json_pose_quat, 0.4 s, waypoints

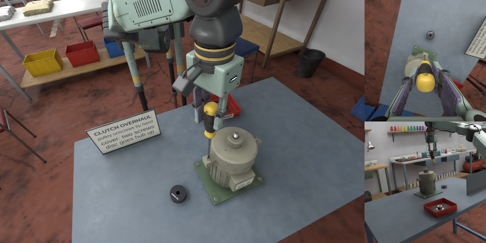R 825 2 334, 0 0 -100, -91 -41 0, 31. Base. Camera 1074 -124 628, -66 16 -74, 32 95 -8
{"arm": {"position": [0.825, 0.002, 0.334], "rotation": [0.000, -0.840, 0.543, 0.000], "gripper": 0.031}, "base": [0.000, 0.000, 0.000]}

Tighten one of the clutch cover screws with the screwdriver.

{"arm": {"position": [0.825, 0.000, 0.333], "rotation": [0.000, -0.994, 0.109, 0.001], "gripper": 0.022}}
